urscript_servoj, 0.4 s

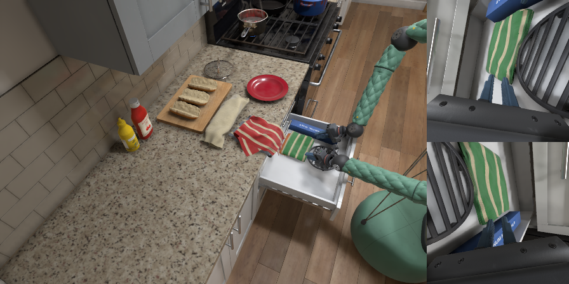R joints 44 29 -117 80 -30 -60 40, 636 -143 75, 83 6 -56, 56 1 83, 17. L joints -6 2 -21 75 -1 -11 -78, 641 26 71, 79 -30 -53, -56 0 -83, 17. Torso joints 867. Base. Camera 563 1065 1366, 37 -53 -76, -87 -48 -8
servoj([0.7679, 0.5017, -2.0417, 1.3947, -0.5186, -1.0428, 0.6959]) # right
rq_move(215) # right
servoj([-0.1021, 0.0430, -0.3667, 1.3168, -0.0099, -0.1874, -1.3531]) # left
rq_move(215) # left
set_torso([0.867])
set_base([0.000, 0.000, 0.0000])

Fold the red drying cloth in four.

servoj([0.7745, 0.5339, -2.0364, 1.4775, -0.5121, -1.0830, 0.6595]) # right
servoj([-0.1442, 0.0520, -0.3603, 1.4015, -0.0029, -0.2285, -1.3680]) # left
